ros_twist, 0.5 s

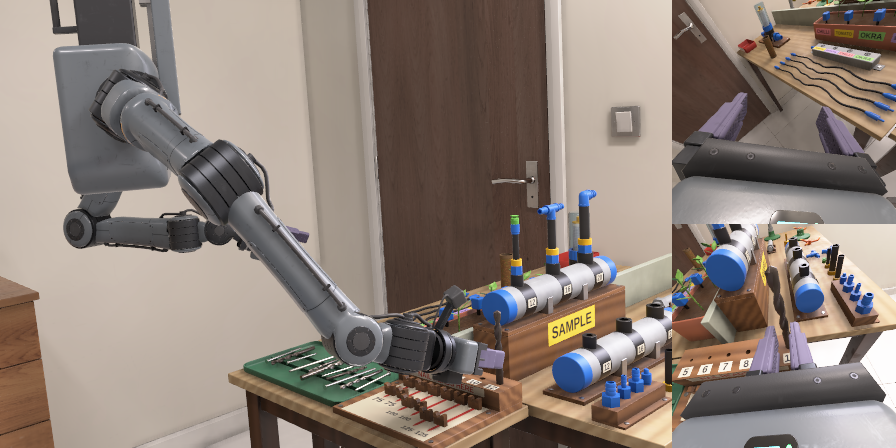R 579 -480 874, 82 46 -35, 49 -87 0, 19. L 375 181 957, 94 -1 -35, -19 -85 -50, 94. Base. Camera 143 -1583 1294, 18 97 -15, 98 -19 -7

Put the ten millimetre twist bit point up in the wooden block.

right_twist: {linear: {x: -0.140, y: 0.124, z: 0.000}, angular: {x: -0.40, y: 0.70, z: 0.00}}
right_gripper: {position: 0.015}
left_twist: {linear: {x: 0.000, y: 0.000, z: 0.000}, angular: {x: 0.00, y: 0.00, z: 0.00}}
left_gripper: {position: 0.094}
cmd_vel: {linear: {x: 0.000, y: 0.000}, angular: {z: 0.000}}
